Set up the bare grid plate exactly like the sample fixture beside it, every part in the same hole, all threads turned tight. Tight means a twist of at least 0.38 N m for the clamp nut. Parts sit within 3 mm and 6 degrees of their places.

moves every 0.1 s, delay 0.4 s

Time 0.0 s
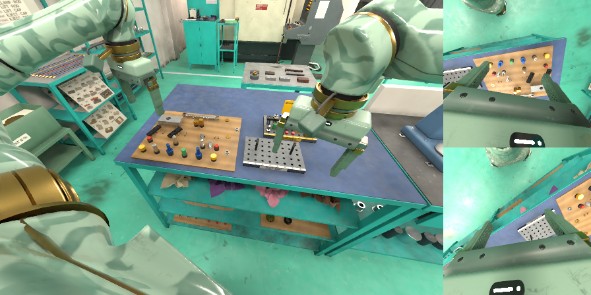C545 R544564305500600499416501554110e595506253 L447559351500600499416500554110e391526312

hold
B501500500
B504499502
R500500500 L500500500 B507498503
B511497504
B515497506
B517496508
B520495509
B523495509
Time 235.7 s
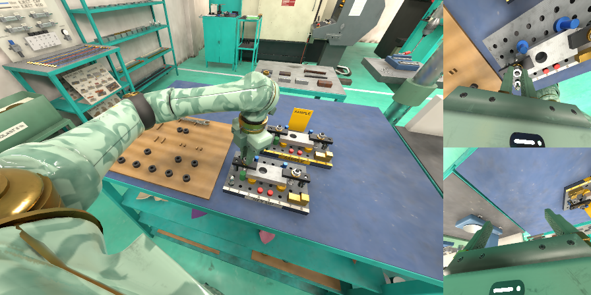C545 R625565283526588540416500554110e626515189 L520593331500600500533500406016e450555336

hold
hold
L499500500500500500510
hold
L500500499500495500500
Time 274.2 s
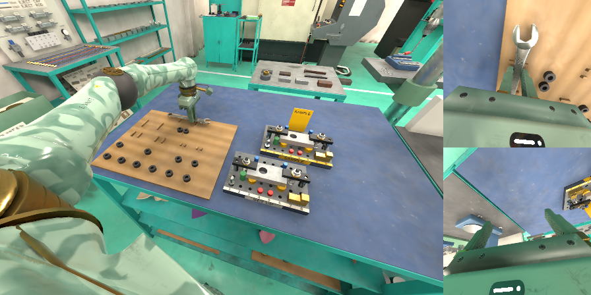C545 R625565283526588540416500554110e626515189 L467608403500600500470500405018e440539338

L500500499500500500532
hold
hold
hold
L499498499
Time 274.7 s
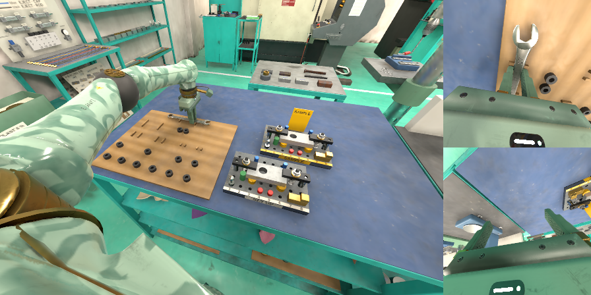C545 R625565283526588540416500554110e626516189 L467609403500600500470500405035e440539338

L499489499
L499479500500501500500
L500467499500505500500e495481499
L500459498500508500500
L499454497500510500500
L498452495500511500500
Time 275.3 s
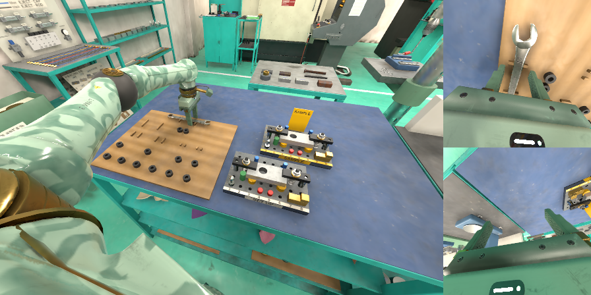C545 R625565283526588540416500554110e626515189 L467606403500600500470500405050e439537338

L496453490500512500500
L495457485500512500500
L492472477499510500500
L490489470499509500500
L492503476499506500500
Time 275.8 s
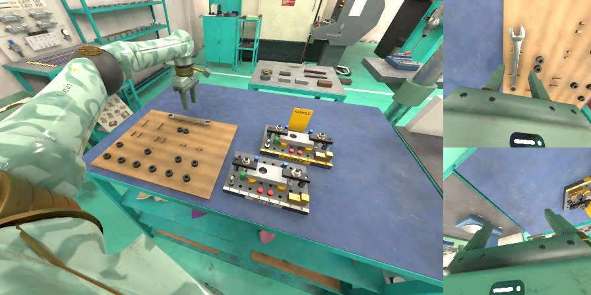C545 R625565283526588540416500554110e626515189 L467582401500600501454500411050e433525336

L495509486499503500500
L499507493
hold
L500500499500501500500
hold
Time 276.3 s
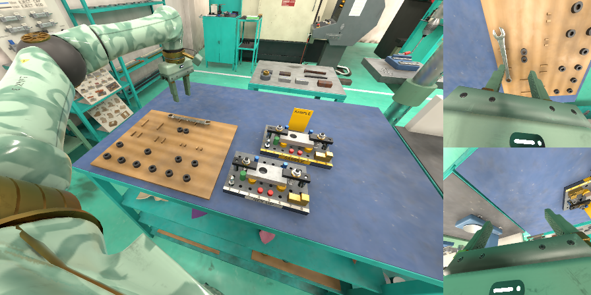C545 R625565283526588540416500554110e626516189 L463574390500600501440501420050e420523332

hold
hold
hold
hold
hold
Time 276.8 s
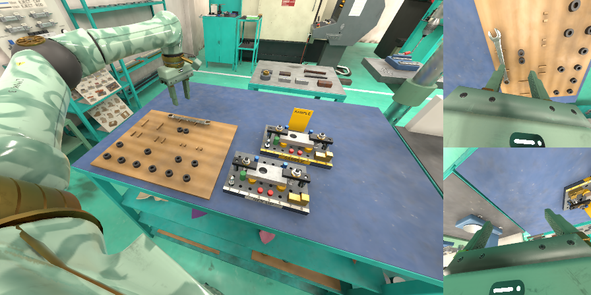C545 R625565283526588540416500554110e626515189 L463575389500600500439500421050e419523331

hold
hold
hold
hold
hold
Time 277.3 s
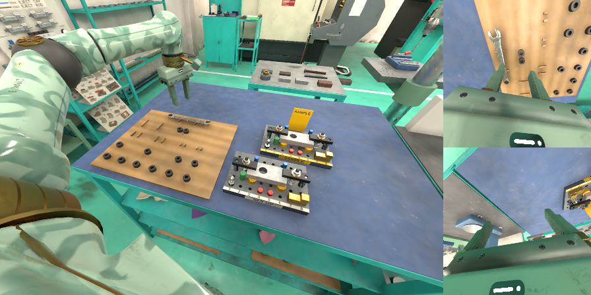C545 R625565283526588540416500554110e626515189 L463575389500600500439500421050e419523331

hold
hold
hold
hold
hold
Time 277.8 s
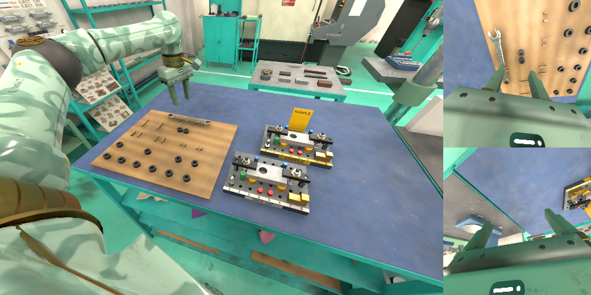C545 R625565283526588540416500554110e626515189 L463575389500600500439500421050e419523331

done
